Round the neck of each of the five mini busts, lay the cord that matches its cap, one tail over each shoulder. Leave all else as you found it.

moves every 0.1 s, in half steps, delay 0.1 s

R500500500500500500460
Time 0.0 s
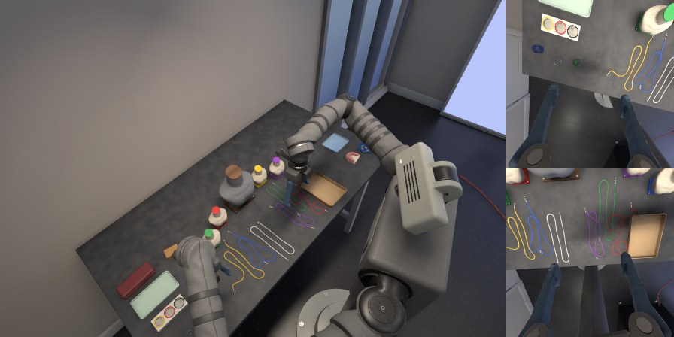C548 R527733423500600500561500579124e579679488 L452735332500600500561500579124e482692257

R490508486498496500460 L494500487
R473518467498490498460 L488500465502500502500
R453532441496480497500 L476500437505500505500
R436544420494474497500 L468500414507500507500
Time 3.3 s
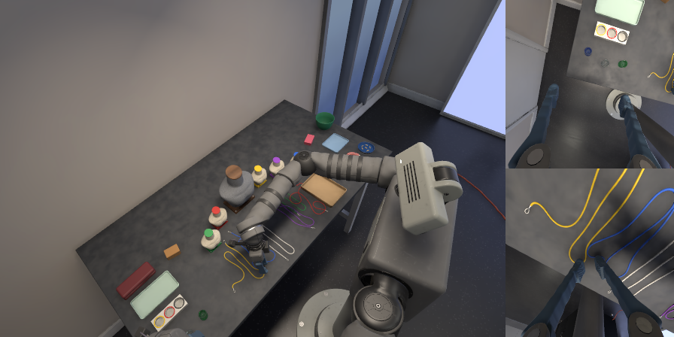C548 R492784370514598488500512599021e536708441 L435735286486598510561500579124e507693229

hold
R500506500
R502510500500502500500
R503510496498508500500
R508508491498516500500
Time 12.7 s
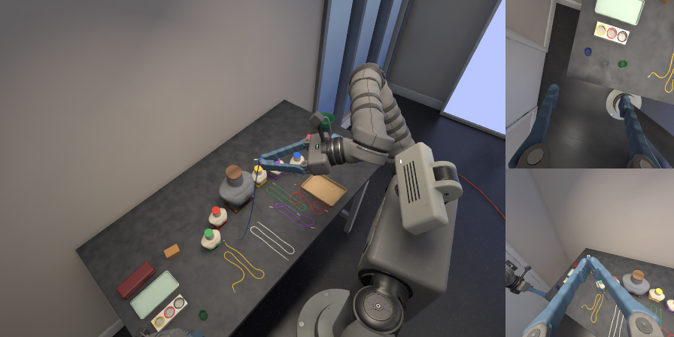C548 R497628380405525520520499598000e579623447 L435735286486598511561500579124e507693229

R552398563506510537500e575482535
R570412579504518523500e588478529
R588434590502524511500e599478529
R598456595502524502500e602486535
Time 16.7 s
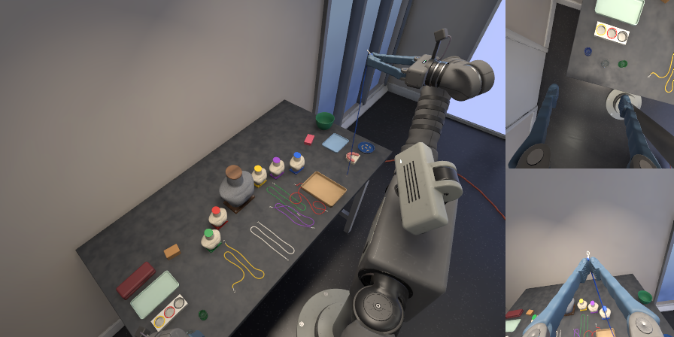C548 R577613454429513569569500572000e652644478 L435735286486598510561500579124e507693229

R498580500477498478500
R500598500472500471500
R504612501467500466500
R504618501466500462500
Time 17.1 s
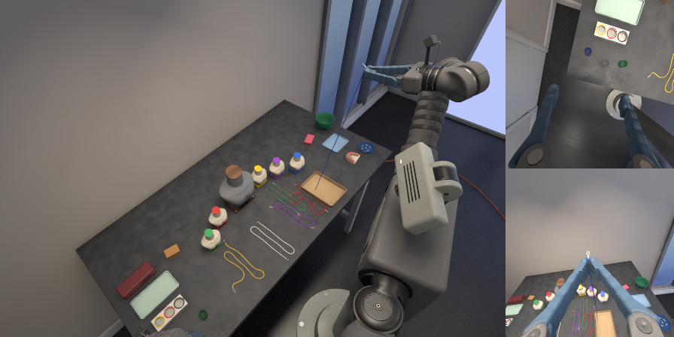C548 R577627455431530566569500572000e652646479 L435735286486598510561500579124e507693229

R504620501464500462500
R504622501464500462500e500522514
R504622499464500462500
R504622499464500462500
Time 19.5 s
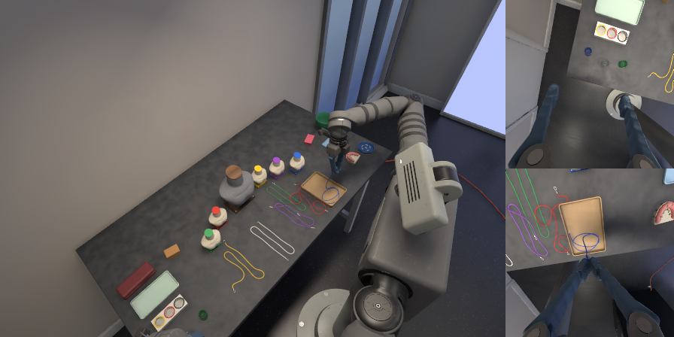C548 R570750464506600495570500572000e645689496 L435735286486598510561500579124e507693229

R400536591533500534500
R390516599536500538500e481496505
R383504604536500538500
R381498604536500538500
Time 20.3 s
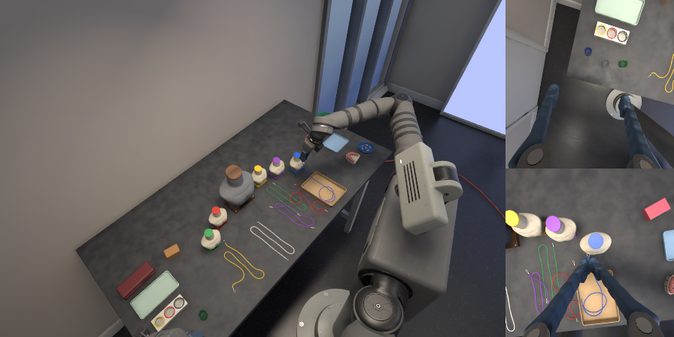C548 R538754493476594524569500572000e635689498 L435735286486598510561500579124e507693229

R421508574
R432520568
R451532561
R474540559
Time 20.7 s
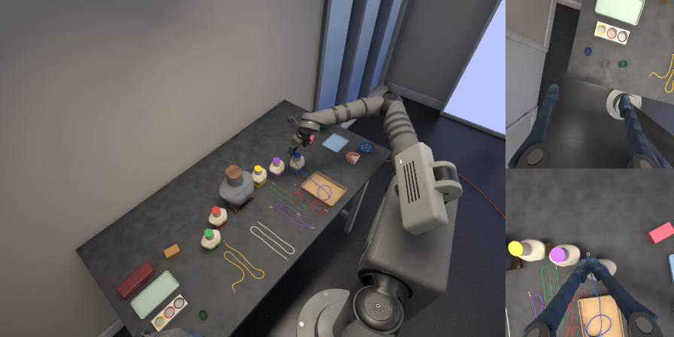C548 R527758504474593526570500572000e626690499 L435735286486598510561500579124e507693229

R503536555
R528528553
R550518543
R562510529
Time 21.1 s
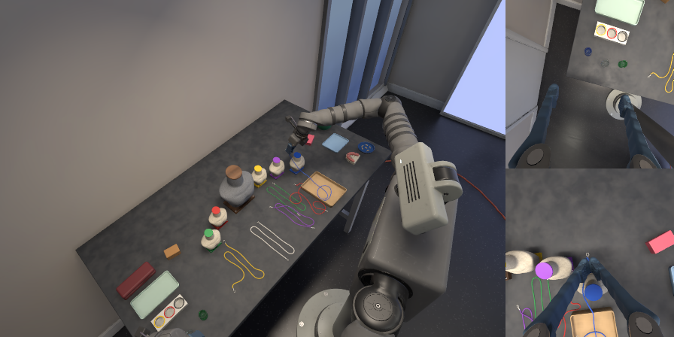C548 R529763513473593526570500572000e630692499 L435735286486598511561500579124e507693229

R572506508
R577502490
R577502466
R578502444498500498500
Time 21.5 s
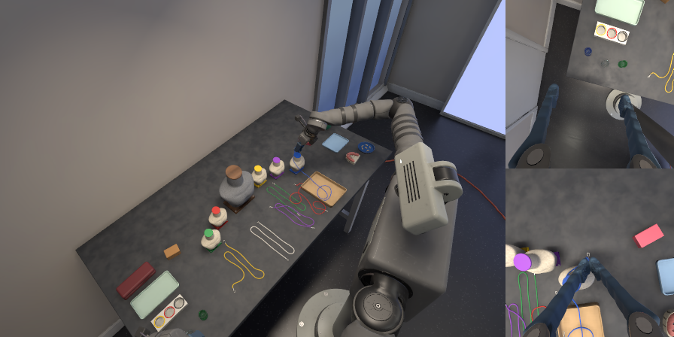C548 R541764512472592526570500572000e642694497 L435735286486598511561500579124e507693229

R581504426495500495500
R585508417489500490500
R587512413483500481500
R588516409476500474500
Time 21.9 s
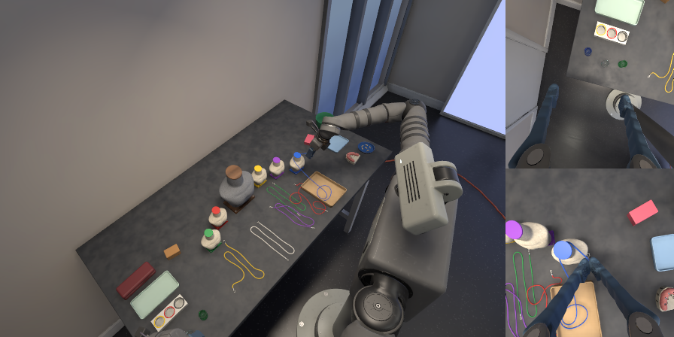C548 R556765498478595521569500572000e653695494 L435735286486598511561500579124e507693229

R588518409472500471500
R588518411471500469500
R585518413470500471500
R581518414472500471500
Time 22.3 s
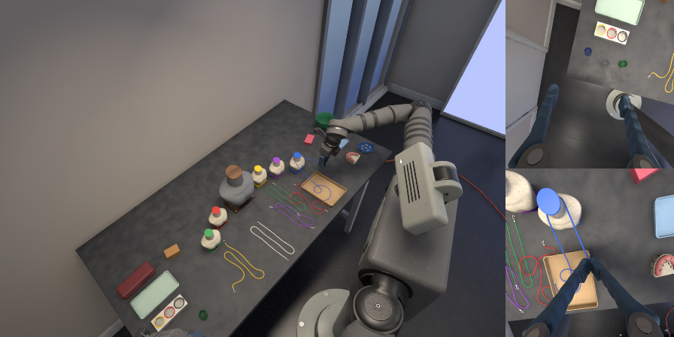C548 R570768484493600506569500572000e656695492 L435735286486598511561500579124e507693229

R579518418474500471500
R576516421474500473500
R573516425474500473500
R571514429476500476500
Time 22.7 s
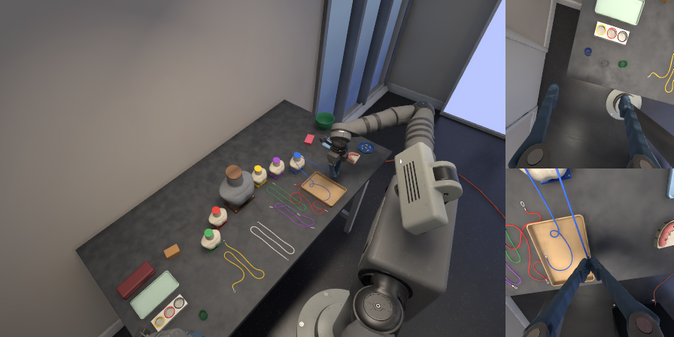C548 R581771472506600494569500572000e659696491 L435735286486598511561500579124e507693229

R568514432478500476500
R566514434479500478500
R563512436479500478500
R559512439479500478500
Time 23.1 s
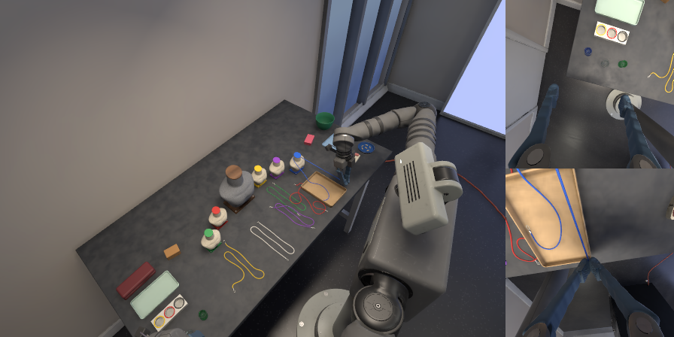C548 R592773462518597482570500572000e661696490 L435735286486598511561500579124e507693229

R557512440479500478500
R554512442481500481500
R551510448483500481500
R542510456485500483500
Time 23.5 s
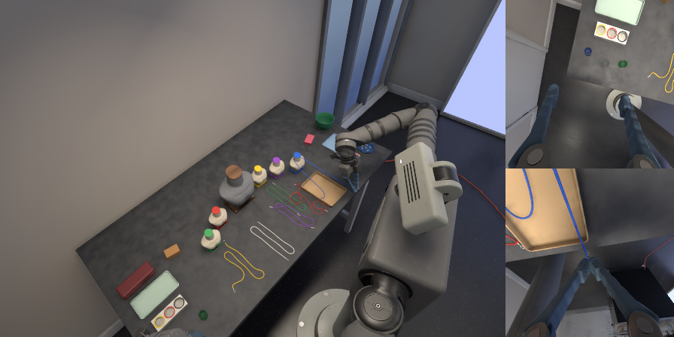C548 R601775452529592472569500572000e661697490 L435735286486598510561500579124e507693229

R517512483488500488500
R490514509
R469514529
R462512536
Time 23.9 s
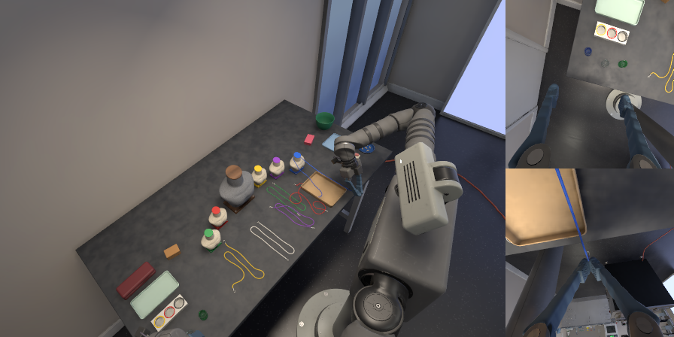C548 R601777451534588467569500572000e658698491 L435735286486598510561500579124e507693229

R462510536
R466510533e467496513
R476508524
R486504514
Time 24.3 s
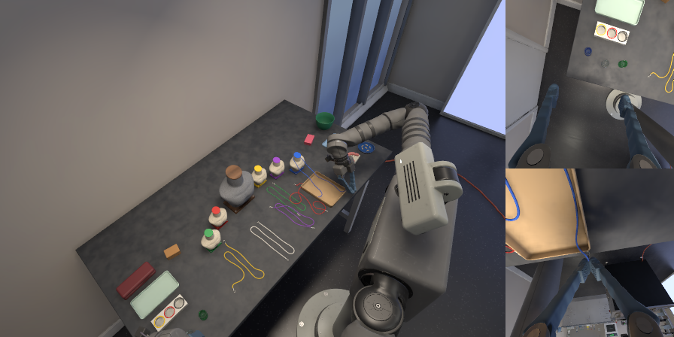C548 R596778457534588467570500572000e652698494 L435735286486598510561500579124e507693229

hold
hold
hold
hold
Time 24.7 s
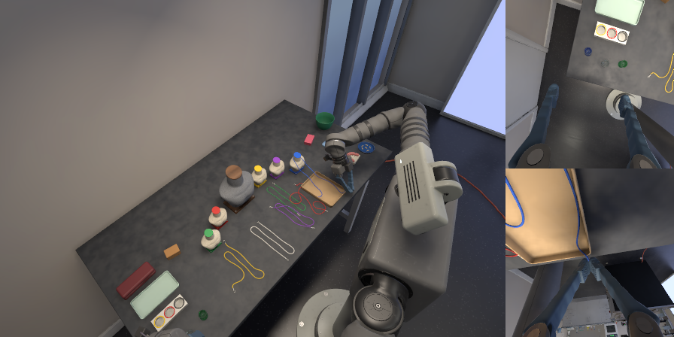C548 R595779457534588467569500572000e652697494 L435735286486598510561500579124e507693229

R500500500500500500516
hold
hold
hold
hold
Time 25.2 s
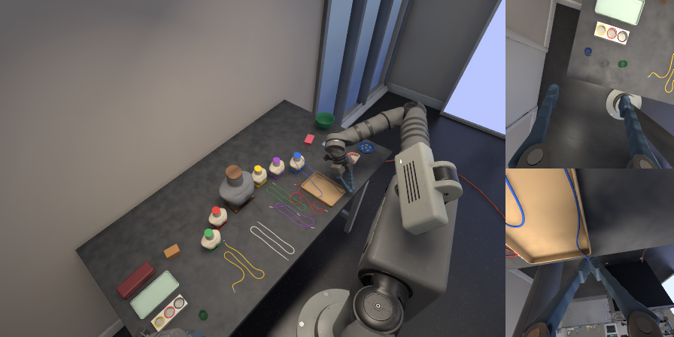C548 R595779457534588467569500572018e652697494 L435735286486598510561500579124e507693229

hold
R500486500
R500462500
R500436500
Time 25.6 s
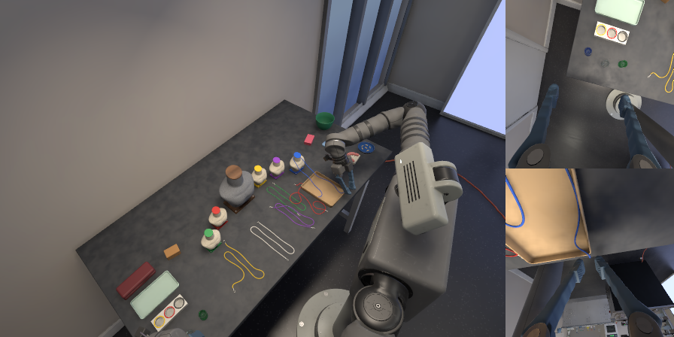C548 R595778457534588467569500572022e652697494 L435735286486598510561500579124e507693229

R500422500
R500430498
R500456498
hold
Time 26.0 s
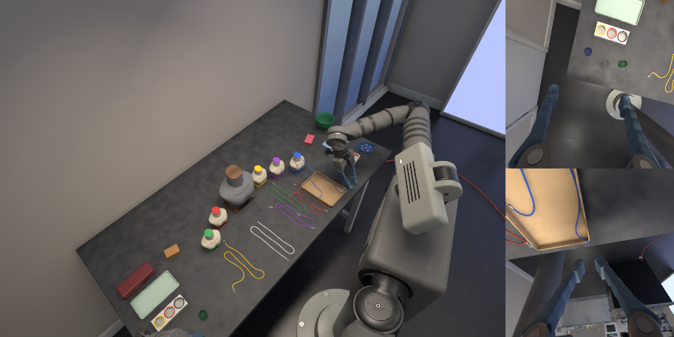C548 R595766457533589468570500572022e655696493 L435735286486598511561500579124e507693229

R502494500
hold
hold
hold
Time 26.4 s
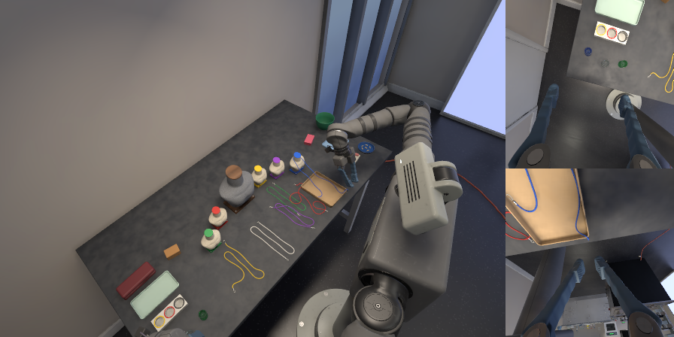C548 R595765457534588467569500572022e655696493 L435735286486598510561500579124e507693229

R478500488501500506500
R454500474504502511500
R426500457507502519500
R409500448508504524500
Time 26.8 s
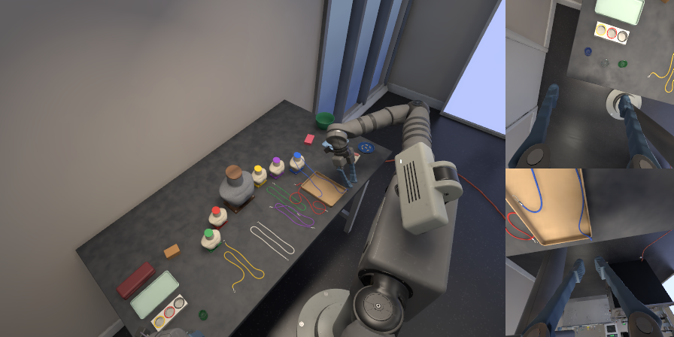C548 R591765455531590469570501572022e651695494 L435735286486598510561500579124e507693229

R396502440508504528500
R389502437507504530500
R387510435509504532500e414492518
R389518435509506534500
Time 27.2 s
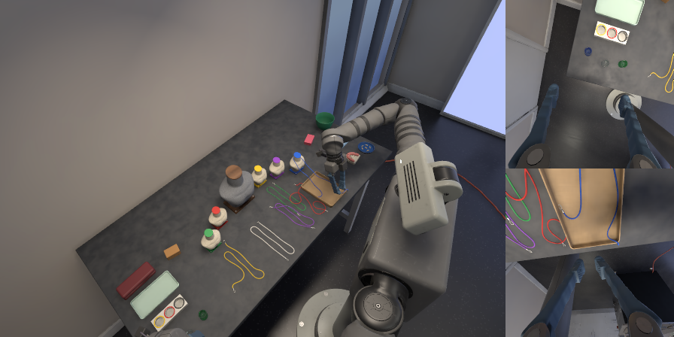C548 R574765446517595473570508571022e637694498 L435735286486598510561500579124e507693229

R396532440507506530500
R407544448504504523500
R428550458503502517500
R448550469502502512500
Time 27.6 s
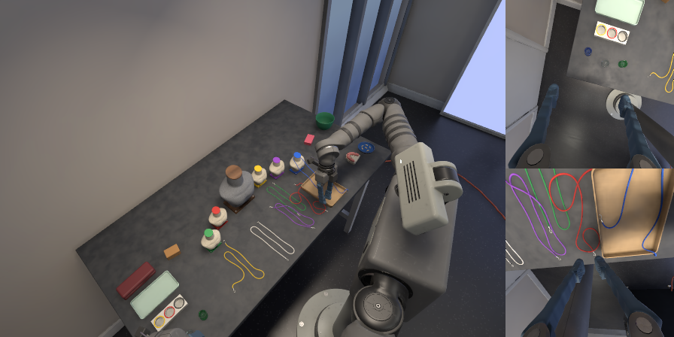C548 R558770437503597477570514570022e622696499 L435735286486598510561500579124e507693229

R470536483
hold
hold
R498502500
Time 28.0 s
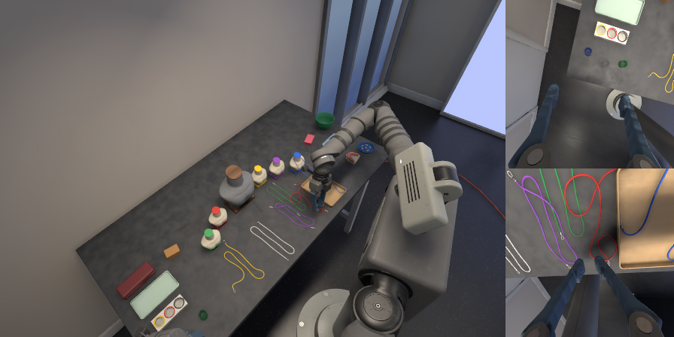C548 R553776434499598478570517569022e618698499 L435735286486598510561500579124e507693229

hold
hold
R514512488498500500500
R530524479498500498500
R541536472496500497500
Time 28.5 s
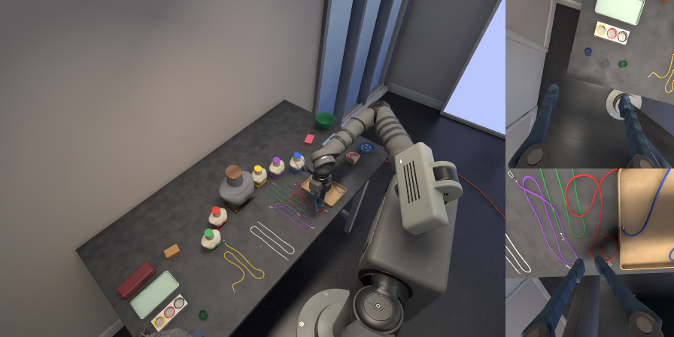C548 R554777433498597477570517569022e619699499 L435735286486598510561500579124e507693229

R539540474497500495500
R528540480
R516534488
R507522495
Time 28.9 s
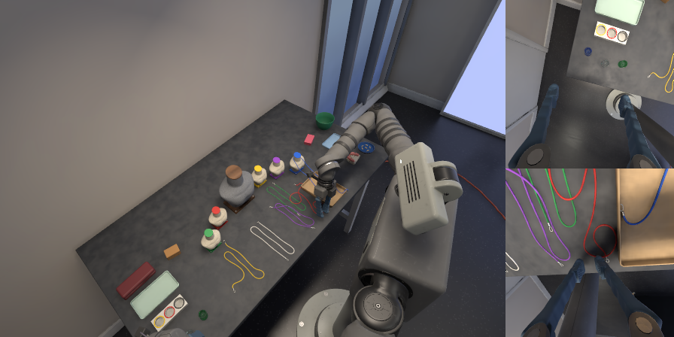C548 R560783429500597476570517569022e620702499 L435735286486598511561500579124e507693229

hold
R491510503
R477510506500500502500
R459508513501500504500
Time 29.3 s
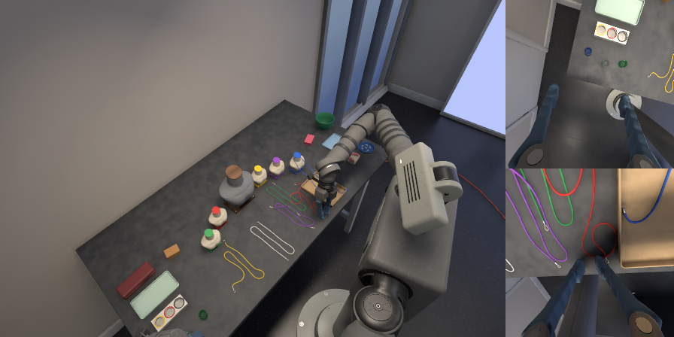C548 R559784429501597476570516569022e619702499 L435735286486598510561500579124e507693229

R448508518
R448508518501500504500
R457506515501500504500
R470494511
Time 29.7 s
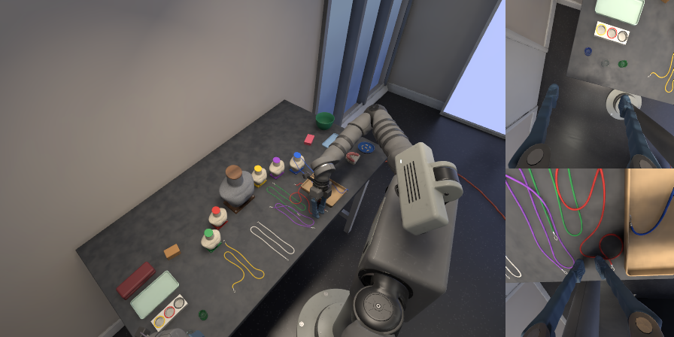C548 R553784431499597478570517569022e614702499 L435735286486598510561500579124e507693229

R484480510
R495466519
R503458529
R508460538
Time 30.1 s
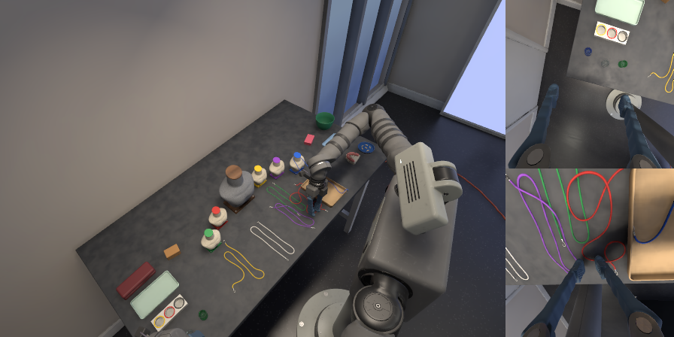C548 R550781433498598478570517569022e616700499 L435735286486598510561500579124e507693229

R508470538
R506480527
hold
hold
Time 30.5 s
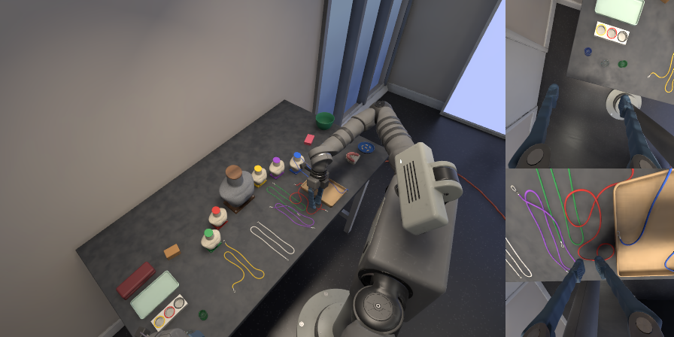C548 R551776439498597478570518569022e621698499 L435735286486598511561500579124e507693229

hold
hold
R516512487500494500500
R533524475500488500500
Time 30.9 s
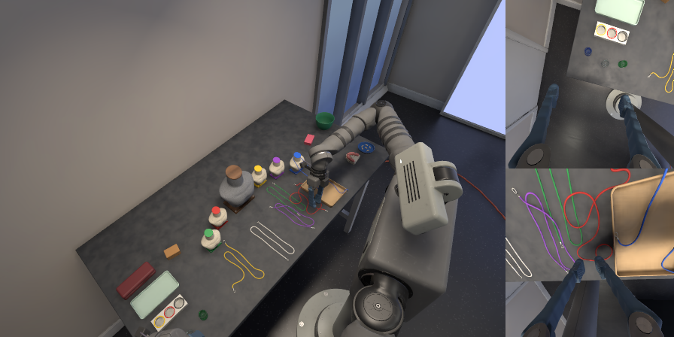C548 R552776439498597478570517570022e621698499 L435735286486598510561500579124e507693229

R544536465500484500500
R542540466500484500500e500510500
R533540473500488500500
R519536485500492500500
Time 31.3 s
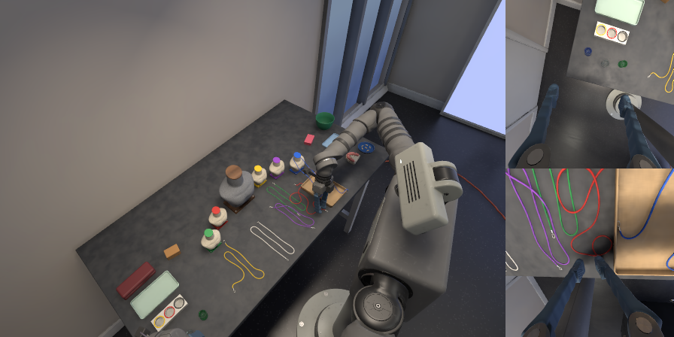C548 R558782433500597478563517575022e622700499 L435735286486598510561500579124e507693229

R509524493
R505512497
R514508486495504495500
R527508474490508488500
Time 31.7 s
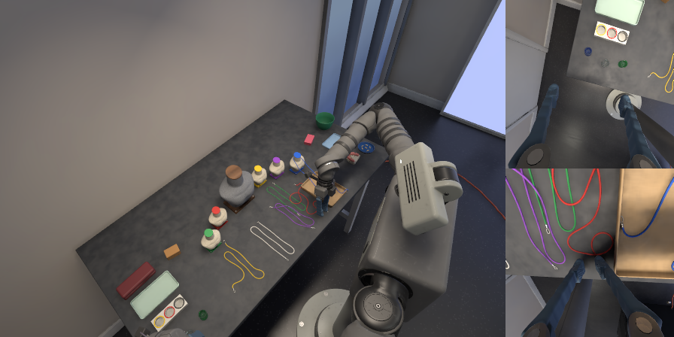C548 R559784433500598478562517576021e621701499 L435735286486598510561500579124e507693229

R544508457485512481500
R556506446480514476500
R556506446479514478500
R548504455483512481500
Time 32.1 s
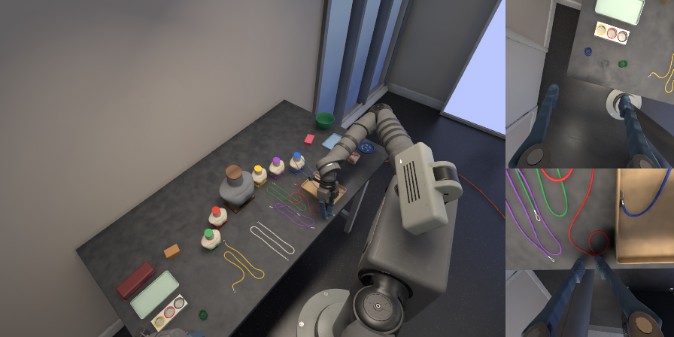C548 R566784426508595470569516570021e622702499 L435735286486598510561500579124e507693229

R536494469490508486500
R527484482498502489500
R527482494508496489500
R528484501517492485500
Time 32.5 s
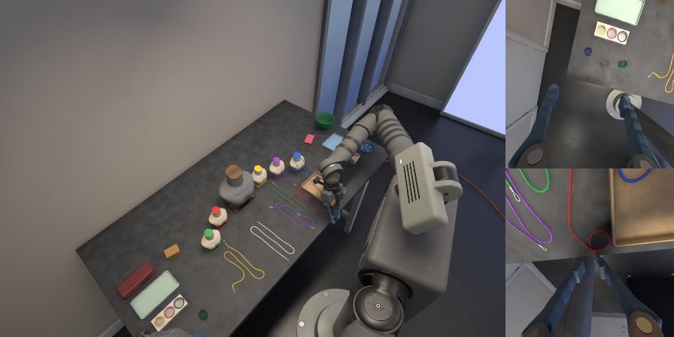C548 R572782422514594468572513568022e622703499 L435735286486598510561500579124e507693229

R528490505519492483500
R526494504519494483500
R518496503512496488500
hold
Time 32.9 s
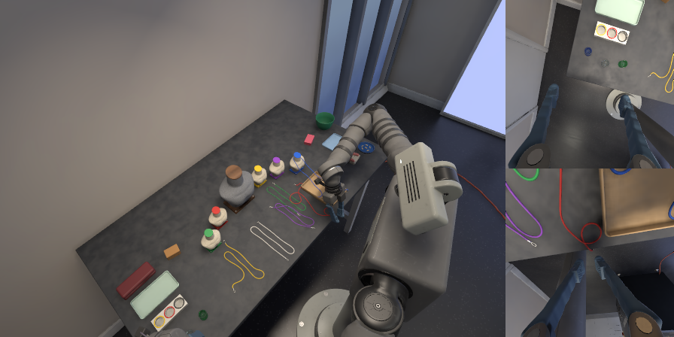C548 R576781422523595478570500572022e614701499 L435735286486598510561500579124e507693229

R504500501
hold
hold
R504518501502498500500
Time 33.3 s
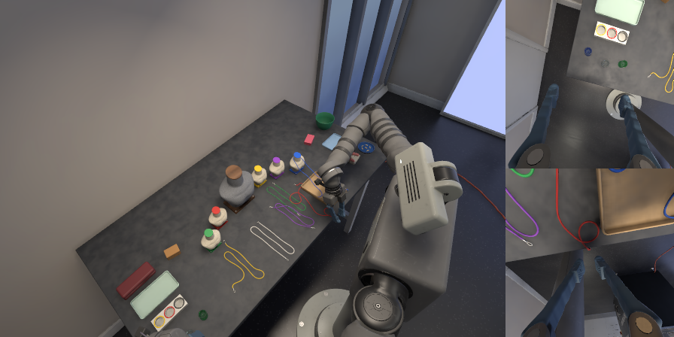C548 R576781423524595479569499572022e613701499 L435735286486598510561500579124e507693229

R508536501504498503500
R508546501
R504544501503500505500
R497530506503500505500
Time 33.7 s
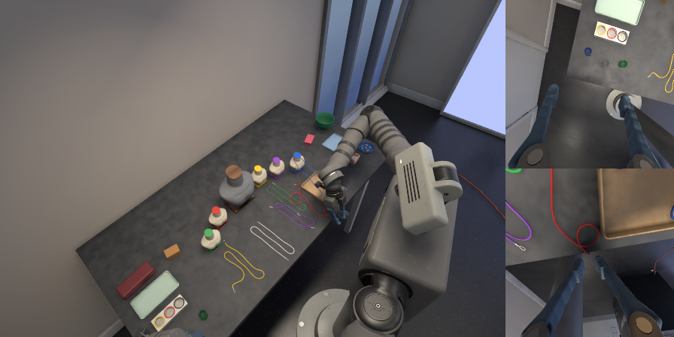C548 R577787423523595480569498573022e613704499 L435735286486598510561500579124e507693229

R490516509
hold
hold
hold
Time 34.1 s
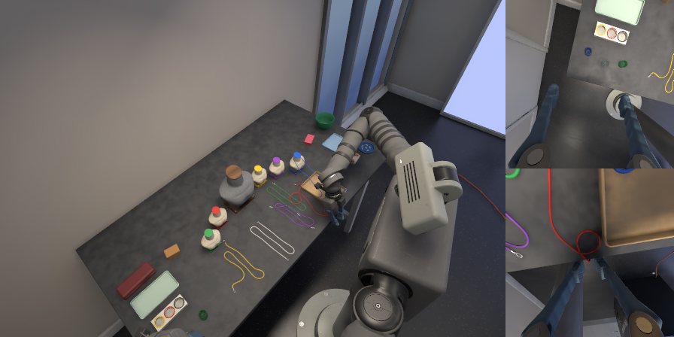C548 R576789424522596481569498573022e613705498 L435735286486598510561500579124e507693229

R500500502500500500478
hold
hold
hold
hold
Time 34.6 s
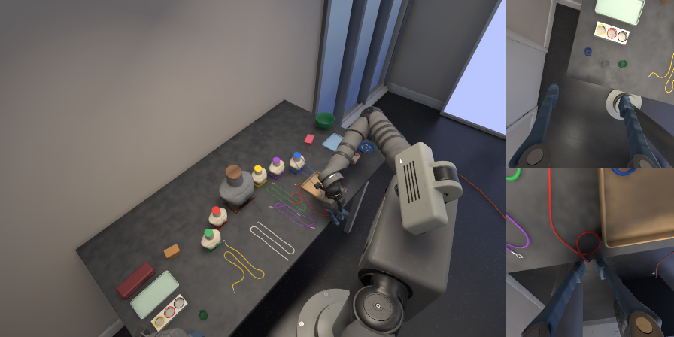C548 R576789424522596481569498573000e613705499 L435735286486598510561500579124e507693229

hold
R500496498
R505484495498500498500
R508466491497500495500
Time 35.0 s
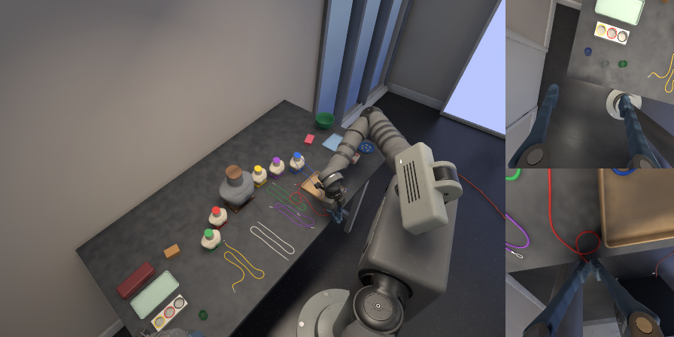C548 R576788424522596481569498573000e613704499 L435735286486598510561500579124e507693229

R508444491495500491500
R505430495496500489500
R505442497495500491500
hold
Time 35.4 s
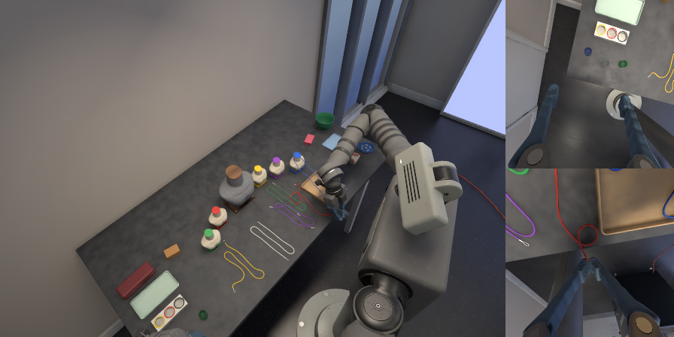C548 R577779423526594479569497573000e613700499 L435735286486598510561500579124e507693229

hold
hold
hold
hold
R495472503
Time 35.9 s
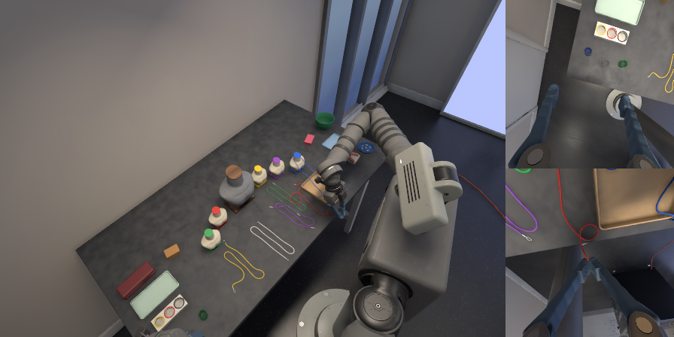C548 R577777423527594478569497573000e613700499 L435735286486598510561500579124e507693229

R490440509500500498500
R486404514
R483382517500500500500e508436499
R481368519503500505500
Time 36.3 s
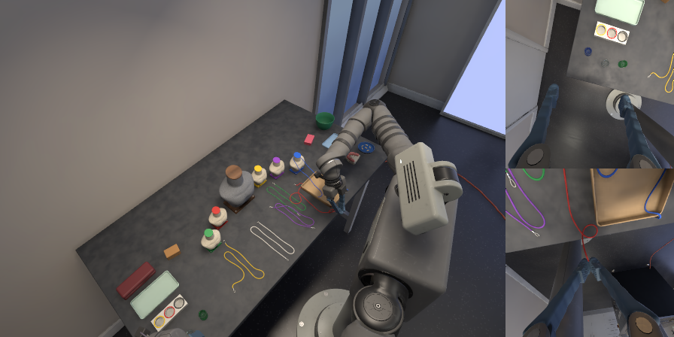C548 R575762425527594479569497572000e614694499 L435735286486598510561500579124e507693229

R478360521509500510500
R478358523516498515500
R476358522521498520500
R476360524524500526500
